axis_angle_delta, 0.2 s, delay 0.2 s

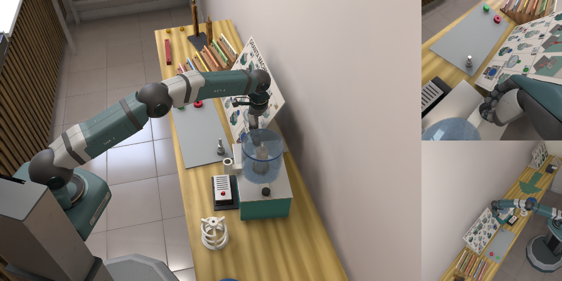R 516 -471 962, -54 -24 -81, 76 28 -59, 14, tips 15 32 124, 24 60 125, 6 63 126. Base. Camera -386 -654 1954, 63 25 -74, 31 -95 -6

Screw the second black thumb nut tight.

position: -0.7 0.5 0.1; rotation: 0.01 0.04 1.00 51.2; gripper: 2.6; thumb: 0.0 -0.7 0.0; index: 0.0 0.5 0.0; middle: 0.0 0.3 -0.1
base: 0.0 0.0 0.0
